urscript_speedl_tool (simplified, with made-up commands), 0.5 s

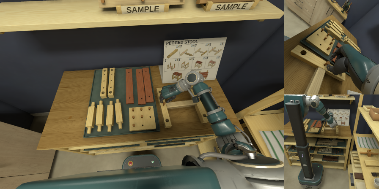R 140 633 328, -8 100 0, -99 -8 -13, 10, tips 15 29 124, 15 64 126, 7 43 73, -10 40 64, -21 38 58. Base. Head -4 59. Camera 1584, 0 86 51, 100 0 0

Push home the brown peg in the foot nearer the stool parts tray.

speedl(in_tool([0.000, 0.002, -0.015, 0.00, 0.00, 0.00]), a=5)
rq_move(230)
set_thumb([0.000, 0.000, 0.000])
set_index([0.000, 0.000, 0.000])
set_middle([0.000, 0.000, 0.000])
set_ring([0.000, 0.000, 0.003])
set_little([-0.001, 0.002, 0.002])
set_base([0.000, 0.000, 0.000])
set_head([0.00, 0.00])
